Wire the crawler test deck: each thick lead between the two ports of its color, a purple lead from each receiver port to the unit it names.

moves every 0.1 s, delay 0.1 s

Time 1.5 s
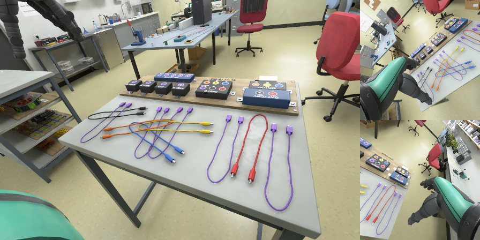C537 R546505317500600500553500585096t515488623i521606624m504606625r487607622l472604602e580490232 L429509341500600500448500415096t515512623i521394624m504394625r487393622l472396602e385533293 E533524

hold
E490505
E465517
E431534
E402549
E388555
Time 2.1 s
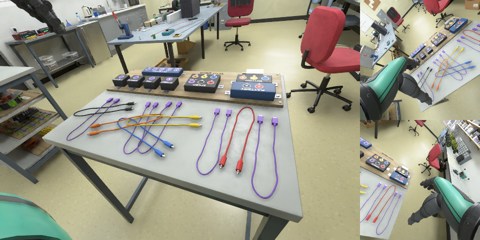C540 R540505320500600500548500588096t515488623i521606624m504606625r487607622l472604602e580489237 L422508337500600500453500412096t515512623i521394624m504394625r487393622l472396602e381532286 E530525

E397551
E426536
hold
hold
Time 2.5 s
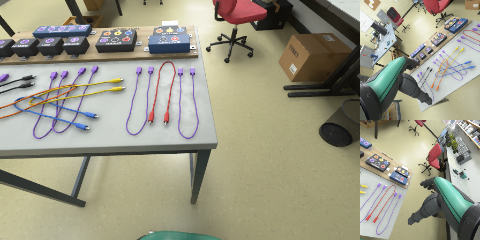C554 R500501333500600500509500600096t515488623i521606624m504606625r487607622l472604602e570485272 L386505301501600500492500400096t515512623i521394624m504394625r487393622l472396602e368528238 E506537

hold
hold
hold
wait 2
Lm500503500
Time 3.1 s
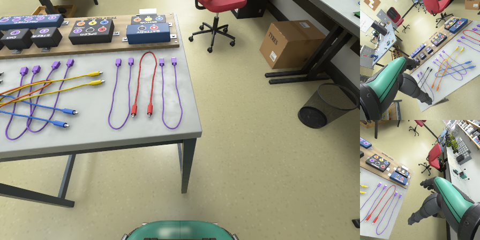C557 R491500333500600500499500600096t515488623i521606624m504606625r487607622l472604602e565485279 L379504291501600500502500400096t515512623i521394624m504394625r487393622l472396602e368528226 E500540

Li498500500m500520498r500513502l500503502
Li496500500m500547483r501546492l502524507
Li495500500m502556459r502561468l506556494
Lm502539454r502549450l507561465
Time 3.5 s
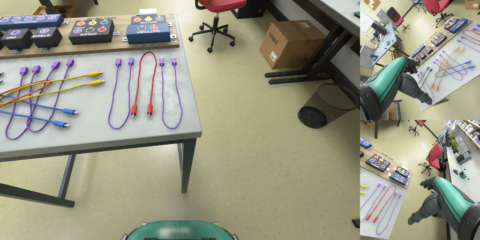C557 R491500333500600500499500600096t515488623i521606624m504606625r487607622l472604602e565485279 L379504291501600500502500400085t515512623i518395624m504430616r488426620l473411608e368528226 E500540

Li498500500m502515467r502522458l504538454
Lr501505479l501509465
Ll500500488
Lr500500495l501499495
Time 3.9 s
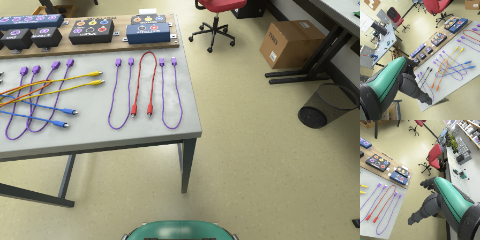C557 R491500333500600500499500600096t515488623i521606624m504606625r487607622l472604602e565485279 L379504291501600500502500400072t515512623i516395624m506456575r490461571l478462563e368528226 E500540

Rm500497500 Lr500499495
Ri498500500m500480498r500487501l500497502
Ri496500500m501453483r500460494l502476507
Ri495500500m502444459r502439468l506444494
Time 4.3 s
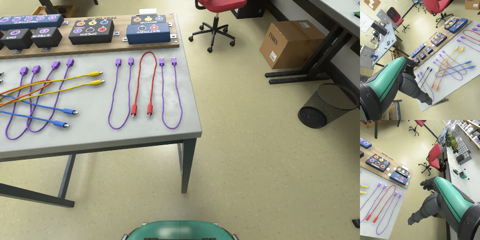C557 R491500333500600500499500600096t515488623i520606624m504593624r487598622l472602603e565485279 L379504291501600500502500400072t515512623i515394624m506456574r490460566l479461560e368528226 E500540

Rm502461454r503449451l507439465
Ri498500500m501485467r502475457l504462454
Rr501495478l501491465
Rl500500488
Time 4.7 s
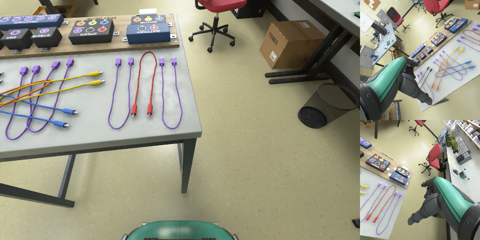C557 R491500333500600500499500600071t515488623i516605624m506544576r490539574l478537569e565485279 L379504291501600500502500400072t515512623i515394624m506456574r490460566l479461560e368528226 E500540

Rt500501500i500499500r500501494l501501495 Lt500499500i500501500
R500498500t500506501i500493501 L500498500t500494502i500506502
R500496500t500511501i500489501 L500496500t500488501i500511501
R500495499t500515501i500486501 L500495500t500485501i500515501
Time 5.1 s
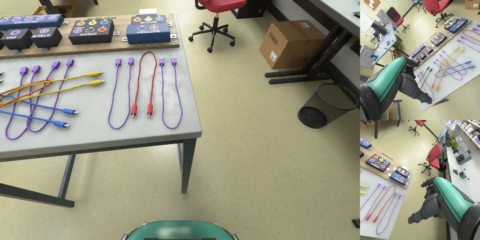C557 R491500333500600500499500600065t515492624i516600625m506544574r490540567l479539560e565485279 L379504291501600500502500400067t515509624i516398625m506456574r490460566l479461560e368527226 E500540

Rt500513500i500486500 Li500512500
Rt500512500i500487500 Lt500490500i500510500
R500500500t500513500i500487500 Lt500488500i500512500
Rt500514500i500488500 Lt500487500i500511500
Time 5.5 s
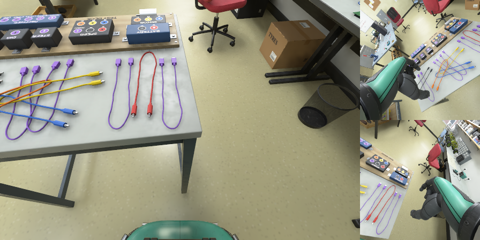C557 R491499333500600500499500600043t515506624i516585625m506544574r490540566l479539560e565484279 L379503291501600500502500400045t515495625i516413626m506456574r490460566l479461560e368526226 E500540

R500498500t500511500i500488500 L500499499t500490500i500511500
R500491498t500509500i500489500e499496500 L500492497t500491500i500512500e500494498
R500482496501500500500t500508500i500496500e498489499 L501483496501500500500t500492500i500505500e500484495
R500473496t500502500i499496500e497483498 L501473496t500491500i500506500e500473491
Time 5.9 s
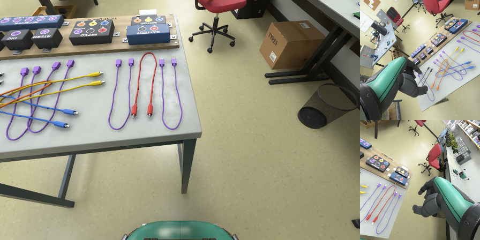C557 R491498333500600500499500600019t515522624i516569625m506544574r490540566l479539560e565485280 L379502291501600500502500400022t515480625i516429626m506456574r490460566l479461560e368527226 E500540

R501470497t500503500e496479497 L501471498t500496499i500507499l500500499e500468490
R501473500t500504499i500495499e496478496 L500473500t501483495i502522494m500500497r500500498l500500498e500467490
R500478502t501516496i502484495m500500497r500500498l500500498e497478496 L500477502t500498499i500503499m500500499r500499500l500499500e500470490
R500485504t500501500i500498500m501500500r501500500l500500499e499481497 L500483503t501487497i501509497m500500498r500499498l500500499e500475491
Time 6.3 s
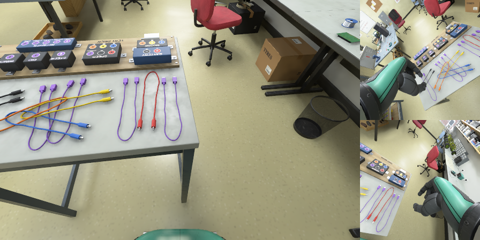C553 R491499339500600501499499600012t515527624i515565625m506544574r490540566l479539560e563490285 L379504297501600501502501400002t516467622i517444623m506456573r490460565l479461559e368527229 E500540

R500492504499500500500t501508498i501493498m500500499r500500498l500500499e500488499 L500490504500500500500t499507502i498489503m500500502r500500501l500500501e500484494
R501499503t499493502i498509502m500500502r500500501l500500501 L500498503499500500500
Ri499507501 Lt499508502
hold
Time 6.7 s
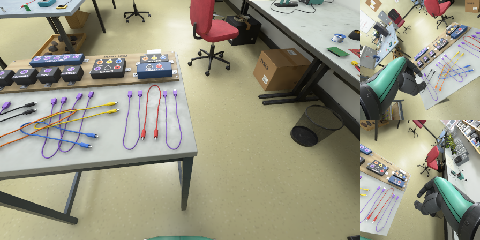C551 R491505344500600500499500600006t515531623i516561624m506544574r490540565l479539559e563493288 L379509302501600500502500400010t515471624i515436625m506456574r490460566l479461559e368528231 E500540

R500498500i500503501
Li500499500
hold
R499500499499500501500
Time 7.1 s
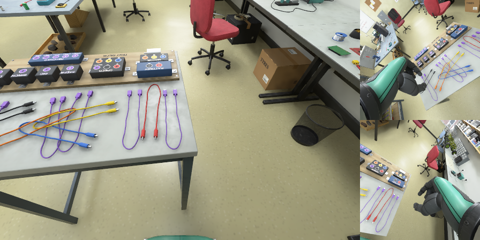C551 R491504343500600500499500600013t515527624i515566625m506544575r490540566l478539560e563493288 L379508301501600500502500400012t515473624i515434625m506456575r490460566l479461560e368528230 E500540

R495504498498500504500
R490509495495499508500
R484513491491499512500e504507504
R479516488487499517500e505509505
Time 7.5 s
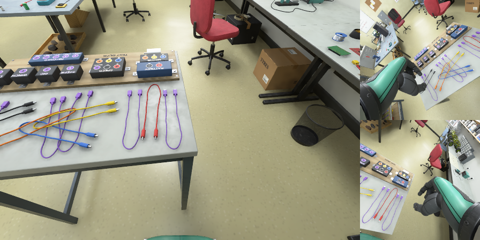C551 R488507342493600495498505600013t515527624i515566625m506544575r490540566l478539560e563494288 L379508301501600500502500400012t515473624i515434625m506456575r490460566l479461560e368528230 E500540

R474517483483500521500e507512506
R470517478479501524500e508518508
R467513473474502527500e508518508
R466509469469504530500e512523508
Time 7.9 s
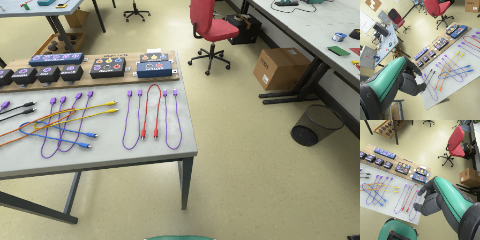C551 R476513333466589471494529596013t515527624i515566625m506544575r490540566l478539560e565499291 L379508301501600500502500400012t515473624i515434625m506456575r490460566l479461560e368528230 E500540

R466500466463507532500e513523507
R467493466458509533500e513528508
R469483470452510534500e511528508
R471475478446512534500e510529507
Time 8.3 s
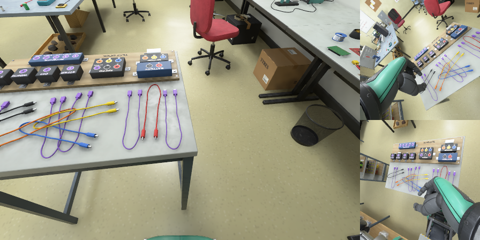C551 R461511319431542441482568571013t515527624i515566625m506544575r490540566l478539560e570508294 L379508302501600500502500400012t515473624i515434625m506456575r490460566l479461560e368528230 E500540

R474470491440514533500e507531507
R477469509436517531500e504533507
R481474528434519528500e501531506
R486487544435520524500e499530505
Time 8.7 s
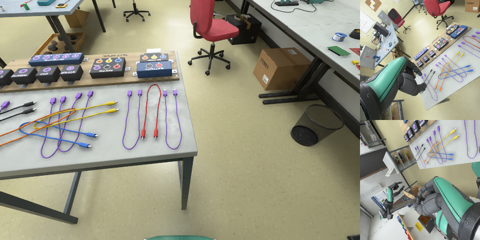C551 R450497318418462457455589508013t515527624i515566625m506544575r490540566l478539560e572519297 L379508301501600500502500400012t515473624i515434625m506456575r490460566l479461560e368528230 E500540

R490503555436521521500e498528504
R494521562438523517500e498527503
R498539563439523513500e497526502
R502554560441523511500e497524501
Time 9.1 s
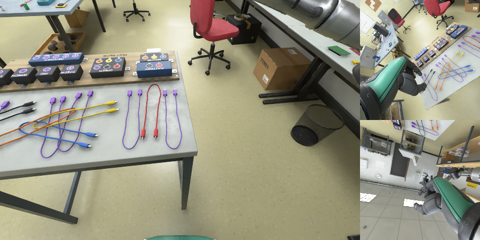C551 R446498342430435530429558459013t515527624i515566625m506544575r490540566l478539560e572530298 L379508301501600500502500400012t515473624i515434625m506456575r490460566l479461560e368528230 E500540

R505567552442522508500
R507579542445521505500
R510583531449521503500
R512585519453520501500
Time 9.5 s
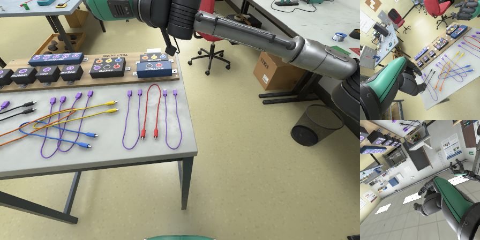C551 R449527364452477585412514454013t515527624i515566625m506544575r490540566l478539560e570539299 L379508301501600500502500400012t515473624i515434625m506456575r490460566l479461560e368528230 E500540

R513581508457518499500
R512574500462516498500
R512564494467514497500
R510555490473512497500 L500500500
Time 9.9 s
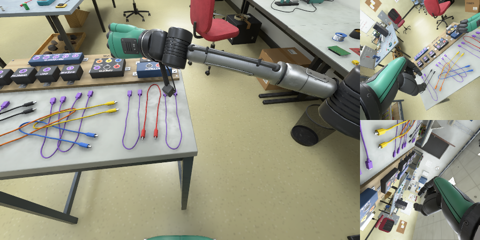C551 R454557368472524593404496472013t515527624i515566625m506544575r490540566l478539560e569546298 L379508301501600500502500400012t515473624i515434625m506456575r490460566l479461560e368528230 E500540

R509543489479509497500
R507531490485506497500
R505518494490504498500
R502508497
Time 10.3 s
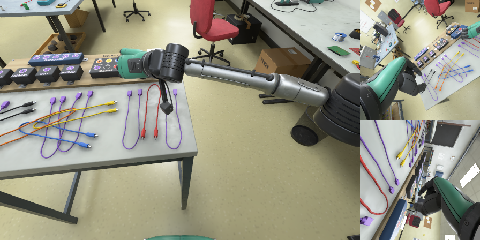C551 R459577363487554583401495487013t515527624i515566625m506544575r490540566l478539560e569549298 L379508302501600500502500400012t515473624i515434625m506456575r490460566l479461560e368528230 E500540

hold
hold
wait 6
L501500500
L501501502501501501500
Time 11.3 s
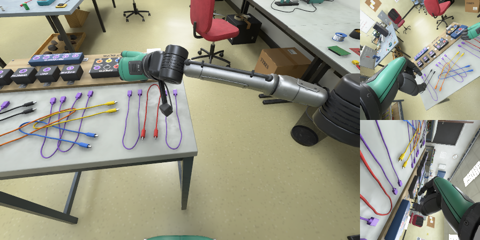C551 R459579363488556582401495489013t515527624i515566625m506544575r490540566l478539560e568549298 L379508302501600500502500400012t515473624i515434625m506456575r490460566l479461560e368528230 E500540

L501503505501503501500
L502504508501504502500
L503506510501505502500
L504507512502506503500
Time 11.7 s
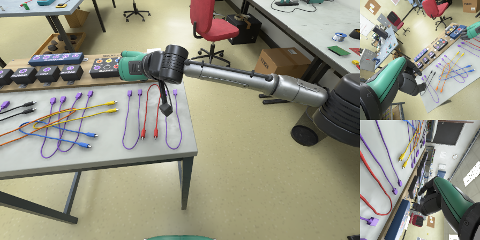C551 R459579363488556582401495489013t515527624i515566625m506544575r490540566l478539560e568549298 L380509304499600501498501400012t515473624i515434625m506456575r490460566l479461560e368528230 E500540

L504509514502507503500
L505510517502508504500
L506512519503509504500
L508514520503510504500
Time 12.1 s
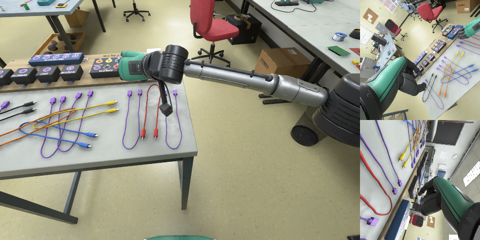C551 R459579363488556582401495489013t515527624i515566625m506544575r490540566l478539560e568549298 L381513310494600503487503401012t515473624i515434625m506456575r490460566l479461560e368529231 E500540

L508515522504511504500
L509517523504512505500
L511519524505513506500e500504502
L513521525505514506500e499503502
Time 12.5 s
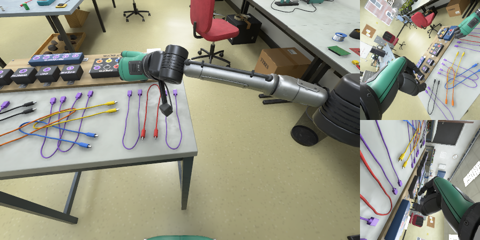C551 R459579363488556582401495489013t515527624i515566625m506544575r490540566l478539560e568549298 L385520319489599510472506404012t515473624i515434625m506456575r490460566l479461560e368529231 E500540

L514522526506514506500e500502502
L516522526506514506500e501500501
L517524525507515506500e501500502
R500500499 L519526525507516506500e501499502
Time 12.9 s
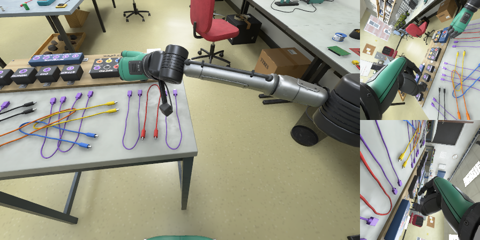C551 R459579363488556582401495489013t515527624i515566625m506544575r490540566l478539560e568549298 L390529330483597519453509412012t515473624i515434625m506456575r490460566l479461560e368529232 E500540

L520526525508516506500
L521527524508516506500
Re499500500 L522527522508516506500e501521515
L523527521508516506500e501510510
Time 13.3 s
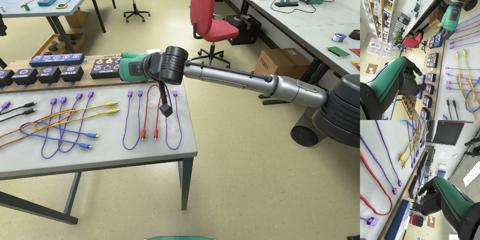C551 R459579363488556582401495489013t515527624i515566625m506544575r490540566l478539560e568550298 L397539339481593531436512424012t515473624i515434625m506456575r490460566l479461560e368528233 E500540

L527532522510517507500e500511511
L533541526512521509500e500510512
L538547527514524510500
L541549526515524510500
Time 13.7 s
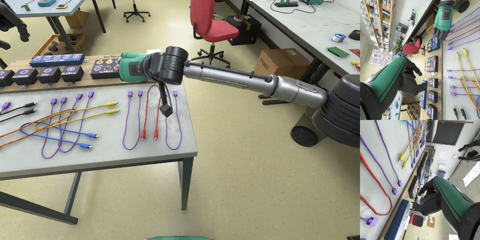C551 R459579363488556582401495489013t515527624i515566625m506544575r490540566l478539560e568550298 L403546346480589541425513435012t515473624i515434625m506456575r490460566l479461560e368529236 E500540

L538545521514522509500
L529534513511516506500
L520523507509512505500
L519523504509511504500
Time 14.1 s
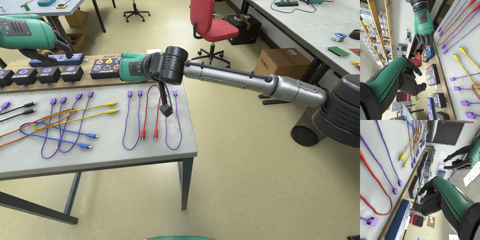C551 R459579363488556582401495489013t515527624i515566625m506544575r490540566l478539560e568550297 L417561354484578560409513460012t515473624i515434625m506456575r490460566l479461560e369532239 E500540

L518522503509510504500
L516521503508508504500
Re500500499 L514519502507508504500e500510503
Re501501502 L513517500507507504500e500509502
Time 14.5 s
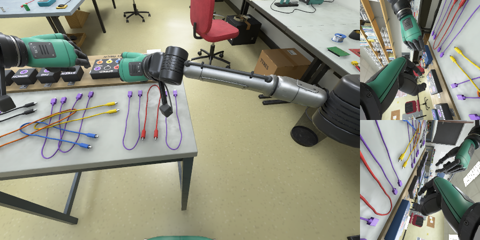C551 R459579363488556582401495489013t515527624i515566625m506544575r490540566l478539560e568550298 L424569355488570571404511473012t515473624i515434625m506456575r490460566l479461560e369532241 E500540

L511516499506506504500
L509511500507505503500
L508512498506505503500
L507511497505504503500
